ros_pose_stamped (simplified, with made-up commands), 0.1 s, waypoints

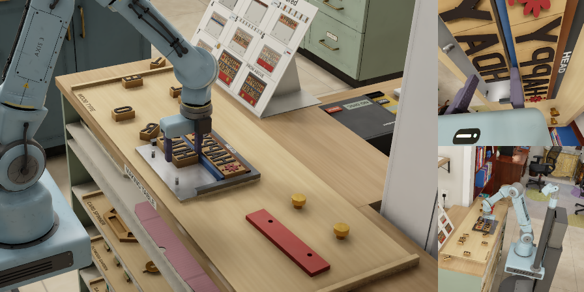R 435 -103 44, 0 1 -100, 100 0 0, 60. Camera -199 -1320 860, 43 75 -51, 88 -48 3
pose: {position: {x: 0.4348, y: -0.1027, z: 0.0436}, orientation: {x: -0.708, y: -0.707, z: -0.004, w: 0.002}}
gripper: {position: 0.0597}

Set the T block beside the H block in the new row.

pose: {position: {x: 0.4362, y: -0.0978, z: 0.0675}, orientation: {x: -0.708, y: -0.706, z: -0.005, w: 0.004}}
